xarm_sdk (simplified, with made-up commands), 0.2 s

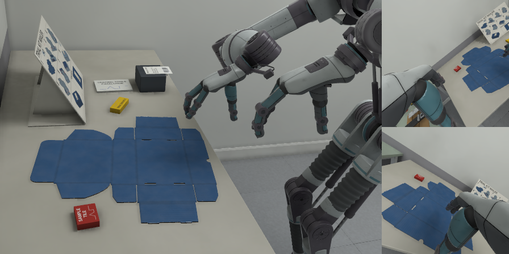R 545 98 164, 6 -1 -100, 100 0 6, 119, tips 21 -14 152, 30 130 154, 6 130 155. L 467 485 353, 0 0 -100, -100 0 0, 119, tips 21 13 152, 30 -130 154, 6 -130 154. Base. Camera 819 1204 772, -16 -85 -50, -99 13 10
right.set_servo_cartesian([544.8, 98.1, 164.0, 176.6, 0.5, 90.2])
right.set_gripper_position(850)
right.move_thumb(21.3, -13.6, 151.9)
right.move_index(29.9, 129.6, 153.6)
right.move_middle(5.8, 130.3, 154.5)
left.set_servo_cartesian([466.6, 485.2, 353.5, -180.0, -0.1, -90.1])
left.set_gripper_position(850)
left.move_thumb(21.4, 13.5, 151.9)
left.move_index(29.9, -129.6, 153.6)
left.move_middle(5.7, -130.0, 154.5)
base.move(0.0, 0.0, 0.0)

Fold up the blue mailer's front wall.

right.set_servo_cartesian([545.1, 98.0, 164.0, 176.7, 0.5, 90.2])
right.move_thumb(21.2, -13.5, 151.9)
right.move_index(30.0, 129.5, 153.6)
right.move_middle(5.7, 130.2, 154.5)
left.set_servo_cartesian([466.7, 485.3, 353.5, -180.0, -0.1, -90.1])
left.set_gripper_position(745)
left.move_index(24.8, -129.6, 153.1)
left.move_middle(6.2, -79.6, 137.0)
